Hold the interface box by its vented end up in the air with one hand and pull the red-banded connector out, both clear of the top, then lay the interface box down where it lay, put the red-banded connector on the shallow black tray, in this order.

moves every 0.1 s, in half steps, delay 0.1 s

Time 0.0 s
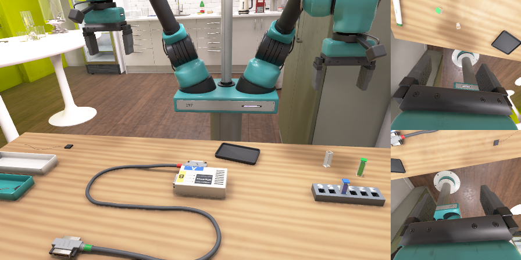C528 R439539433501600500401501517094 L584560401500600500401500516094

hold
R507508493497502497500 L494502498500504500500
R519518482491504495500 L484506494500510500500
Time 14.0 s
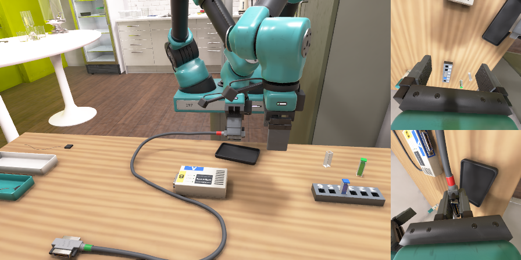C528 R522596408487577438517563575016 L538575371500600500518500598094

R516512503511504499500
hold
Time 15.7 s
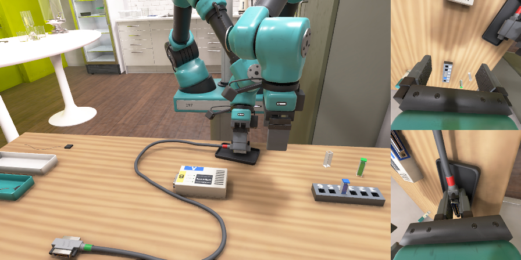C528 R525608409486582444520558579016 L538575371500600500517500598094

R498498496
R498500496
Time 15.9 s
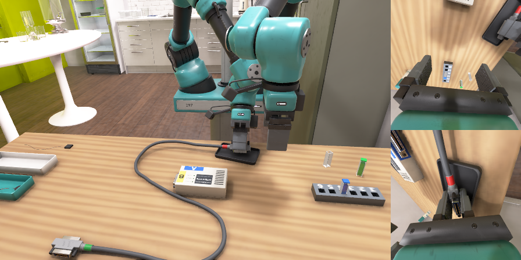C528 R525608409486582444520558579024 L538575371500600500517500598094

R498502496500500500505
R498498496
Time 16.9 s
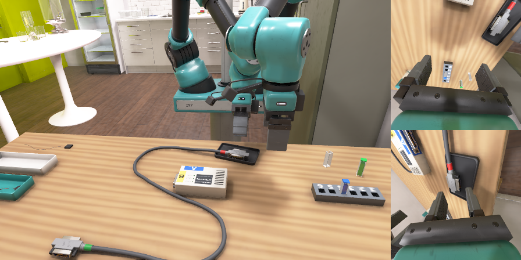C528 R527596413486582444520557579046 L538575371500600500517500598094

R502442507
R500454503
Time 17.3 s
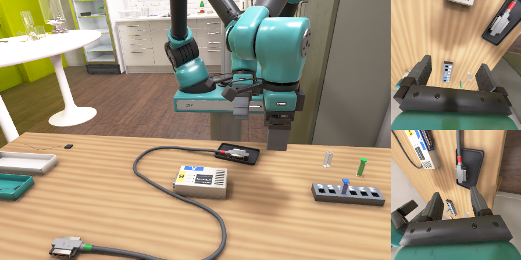C528 R527584415486582444520557579058 L538575371500600500517500598094

R500496500
hold
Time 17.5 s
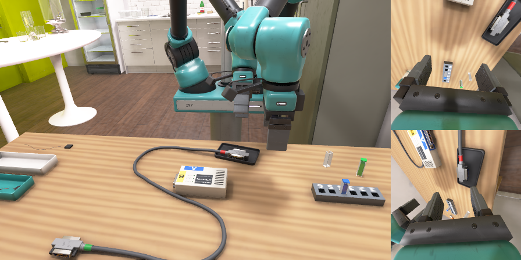C528 R527583415486582444520557579058 L538575371500600500517500598094

R500500500
hold
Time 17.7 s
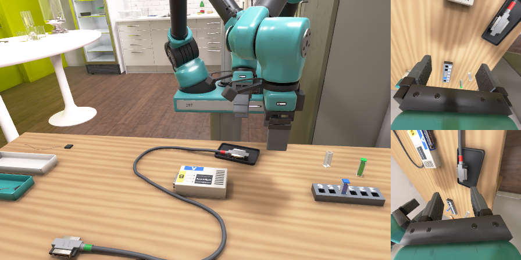C528 R527583415486582444520557579058 L538575371500600500517500598094

hold
hold
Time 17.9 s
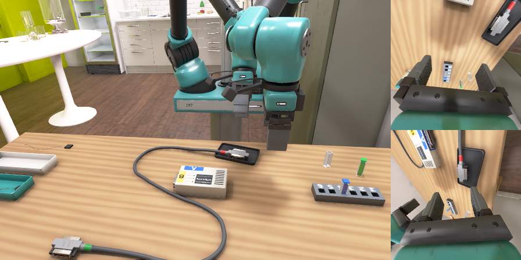C528 R527583415486582444520557579058 L538575371500600500517500598094

hold
hold
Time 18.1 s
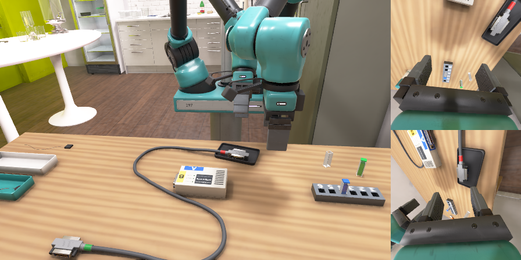C528 R527583415486582444520557579058 L538575371500600500517500598094

hold
hold
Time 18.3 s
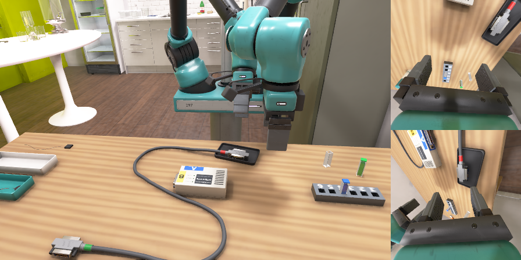C528 R527583415486582444520557579058 L538575371500600500517500598094

done
